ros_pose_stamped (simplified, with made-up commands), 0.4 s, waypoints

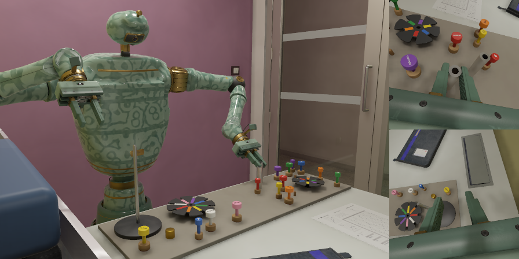R 493 -287 333, 70 5 -71, 9 -100 1, 40. L 466 382 87, 83 0 -56, 0 -100 0, 19. Base. Camera 1327 -560 458, -80 58 -18, 59 81 -1
right_pose: {position: {x: 0.4932, y: -0.2875, z: 0.3335}, orientation: {x: -0.923, y: -0.042, z: -0.381, w: 0.012}}
right_gripper: {position: 0.0396}
left_pose: {position: {x: 0.4665, y: 0.3816, z: 0.0875}, orientation: {x: -0.882, y: 0.000, z: -0.471, w: 0.001}}
left_gripper: {position: 0.0193}
base: {forward: 0.0000, left: 0.0000, turn_left: 0.000}

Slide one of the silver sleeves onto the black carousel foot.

right_pose: {position: {x: 0.4930, y: -0.2874, z: 0.3335}, orientation: {x: -0.923, y: -0.042, z: -0.381, w: 0.012}}
left_pose: {position: {x: 0.4661, y: 0.3796, z: 0.1091}, orientation: {x: -0.882, y: 0.000, z: -0.471, w: 0.001}}
left_gripper: {position: 0.0169}
base: {forward: 0.0001, left: -0.0001, turn_left: 0.000}
